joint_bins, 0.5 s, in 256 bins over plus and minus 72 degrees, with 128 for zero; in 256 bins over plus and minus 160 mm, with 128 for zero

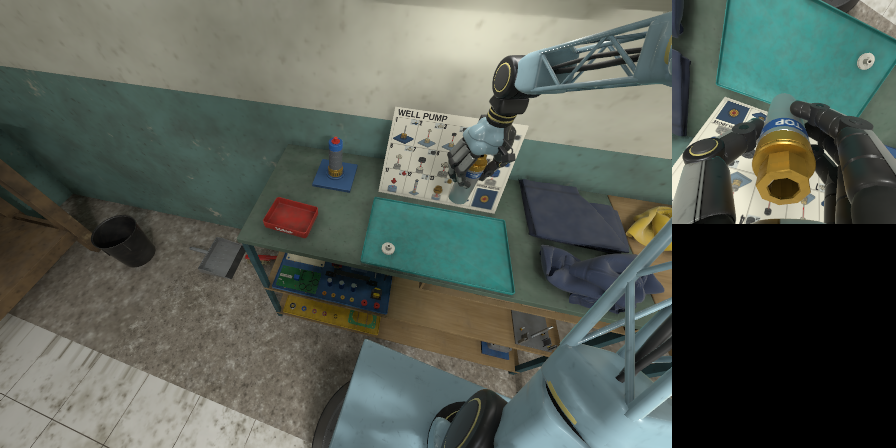R joints 19 28 37 100 -19 58 -91, 701 95 225, 0 0 -100, -44 90 0, 51, tips 0 -37 175, 30 16 174, 0 37 178, -30 24 177. Torso joints 470. Camera 9 231 792, 55 22 -81, 37 -93 0

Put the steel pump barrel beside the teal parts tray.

138 131 120 134 127 116 138 60 128 128 128 128 128 128 128 128 128 128 128 128 128
